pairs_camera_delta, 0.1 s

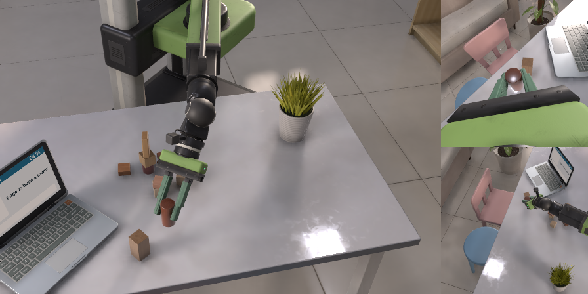R -130 159 1299, -32 95 -6, -92 -29 27, 34. Camera 1622, 3 -73 -68

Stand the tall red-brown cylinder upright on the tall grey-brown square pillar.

position x=-7 y=+0 z=-7 rotation rx=-1.3 ry=-0.5 rz=+0.5 grip=-34
